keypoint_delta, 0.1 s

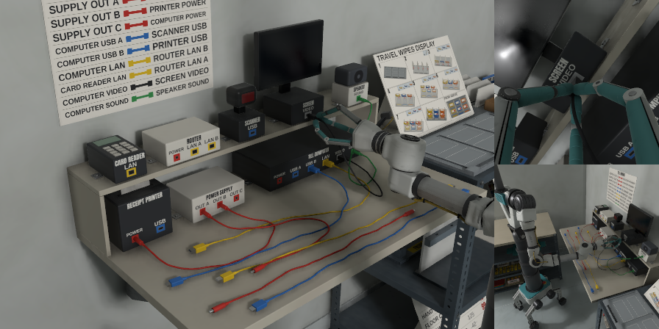R 196 585 1540, -64 0 77, 4 100 3, 4, tips 0 -10 199, 4 -2 198, -9 4 201. Base. Camera 1621, 0 42 91, 100 1 0

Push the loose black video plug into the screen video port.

R500500502498504499501494502t500505498i500502501m504492497 B500500500
